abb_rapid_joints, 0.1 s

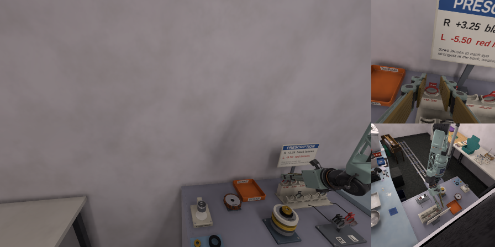R joints 50 39 121 114 42 23, 717 -495 158, 80 0 -60, 0 -100 0, 34. Torso joints 148. Camera 72 199 757, 93 -11 -34, -12 -99 0
MoveAbsJ [50.0,39.2,120.9,114.4,42.3,23.0], vmax, fine, tool0;
g_MoveTo 34.4;
Set_torso [148.0];

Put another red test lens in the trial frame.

MoveAbsJ [50.0,39.2,120.9,114.2,42.3,23.2], vmax, fine, tool0;
g_MoveTo 15.8;
